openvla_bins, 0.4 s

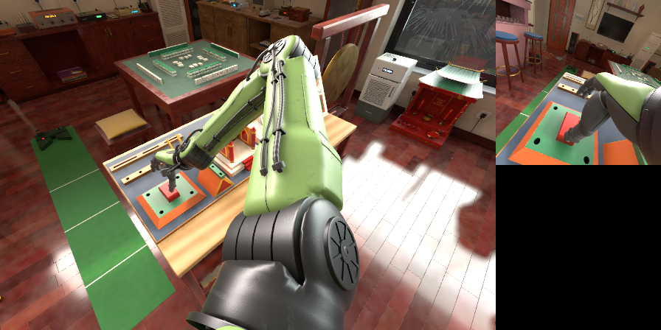R -270 41 692, -34 69 63, -65 -66 38, 82, tips 15 -1 124, 24 95 126, 7 95 125, -10 40 66. Base. Head -70 46. Camera 649, 0 -69 -72

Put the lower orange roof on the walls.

128 143 143 128 128 128 217 128 128 128 128 128 128 128 128 128 128 128 128 128 128 128 128 128
